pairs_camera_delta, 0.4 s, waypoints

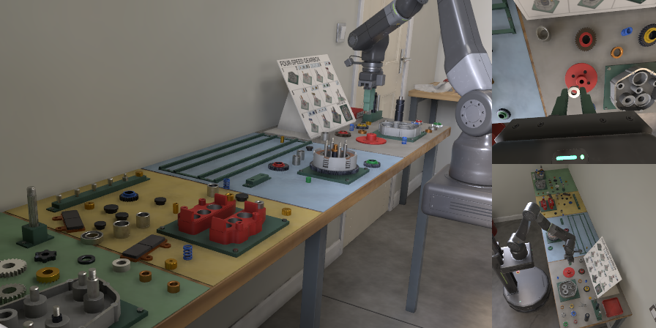R 421 -197 1862, -3 96 28, 54 -22 81, 23. Base. Camera 1283, 3 -96 -27

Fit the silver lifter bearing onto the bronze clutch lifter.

position x=-62 y=+35 z=-136 rotation rx=-0.2 ry=-0.1 rz=+0.1 grip=-23 | base forward=+0 left=+0 turn_left=+0.0
